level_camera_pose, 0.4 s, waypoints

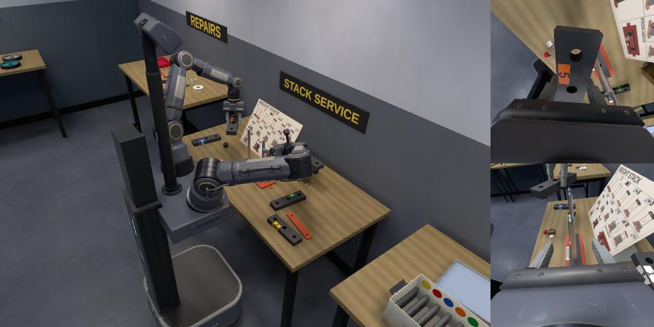R 130 926 1433, -50 42 76, 83 0 55, 76. L -66 901 1649, -2 97 -26, 99 -1 -11, 54. Base. Camera 1897, 0 58 81, 100 0 0
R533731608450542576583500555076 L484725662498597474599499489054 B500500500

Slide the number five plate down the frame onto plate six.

L497710650508597475595500531045
